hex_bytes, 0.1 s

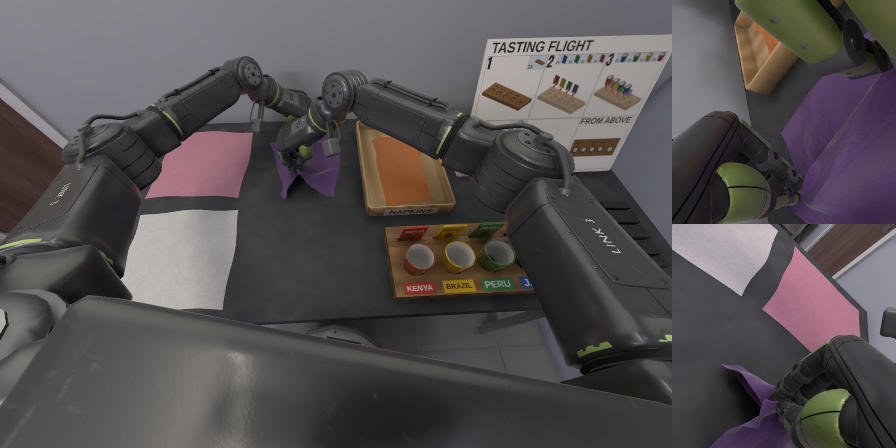R -87 468 426, 1 100 9, -100 0 5, 0, tips 14 55 118, 21 59 126, 3 57 125, -13 53 122, -28 54 109. L -98 500 596, -5 95 32, -99 0 -15, 0, tips 14 -44 125, 24 -50 126, 4 -50 127, -13 -47 121, -28 -49 109. Base. Head 10 60. Camera 538, 0 87 50, 100 0 0

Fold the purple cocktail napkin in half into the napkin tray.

8007F97E98008027F3FFF8008008008008008008008008008008008008008008007F57FE7E680580380FFE7800800800800800800800800800800800800800800800800800800800800
